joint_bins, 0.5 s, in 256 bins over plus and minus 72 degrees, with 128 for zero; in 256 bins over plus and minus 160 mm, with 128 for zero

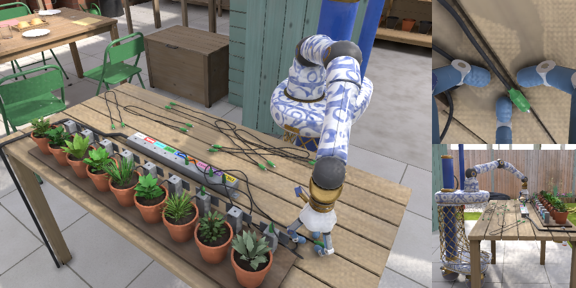R joints -37 68 -18 62 21 53 -102, 589 288 0, 0 1 -100, -49 87 1, 32, tips 0 -24 132, 20 11 133, -21 12 133. Torso joints 560. Base. Camera 1185 421 736, -64 -49 -58, -60 80 -1

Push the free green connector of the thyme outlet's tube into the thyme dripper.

128 128 128 128 128 128 128 38 128 133 127 124 126 127 132 126 128 128 128 128 128
